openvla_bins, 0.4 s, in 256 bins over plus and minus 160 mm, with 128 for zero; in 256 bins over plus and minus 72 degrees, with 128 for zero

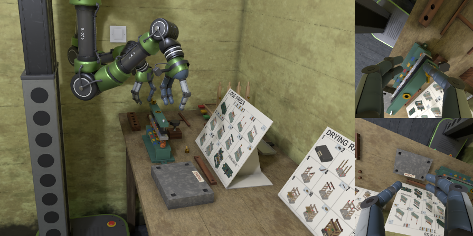R -7 -51 1156, -5 93 36, -64 -31 71, 48, tips 0 -33 146, 12 32 147, -12 32 147. L -152 -85 1599, -4 93 36, 75 -21 63, 40, tips 0 27 145, 12 -30 147, -12 -30 146. Base. Camera 700, 5 -93 -36

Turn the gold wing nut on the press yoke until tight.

128 128 128 128 128 128 97 128 128 128 128 128 128 128 128 128 151 133 120 128 128 128 90 128 130 128 128 128 128 128 128 128 128 128 128
